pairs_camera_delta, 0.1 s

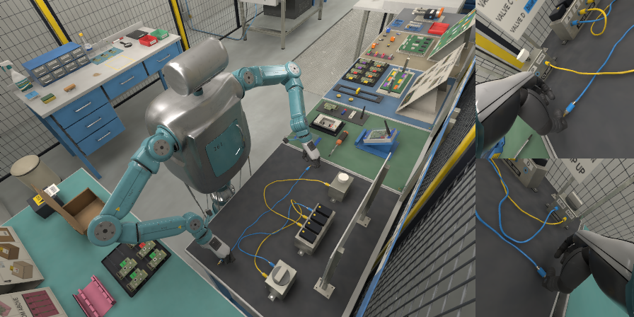R -57 395 1028, 8 68 73, 80 39 -45, 14, tips 17 27 107, 18 67 108, 6 43 74. L 363 27 1284, 14 60 78, -58 -59 56, 14, tips 17 -27 107, 18 -67 108, 6 -44 74. Base. Camera 1056, -13 -66 -74

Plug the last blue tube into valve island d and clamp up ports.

R: position x=-16 y=+11 z=+6 rotation rx=+0.4 ry=+3.6 rz=+5.5 grip=+1 thumb thumb_x=+0 thumb_y=+0 thumb_z=+0 index index_x=+0 index_y=+0 index_z=+0 middle middle_x=+0 middle_y=+1 middle_z=+0 | L: position x=-1 y=+2 z=+11 rotation rx=-1.0 ry=-5.1 rz=-6.8 grip=+1 thumb thumb_x=+0 thumb_y=+0 thumb_z=+0 index index_x=+0 index_y=+0 index_z=+0 middle middle_x=+0 middle_y=+0 middle_z=-1 | base forward=+0 left=+0 turn_left=+0.0
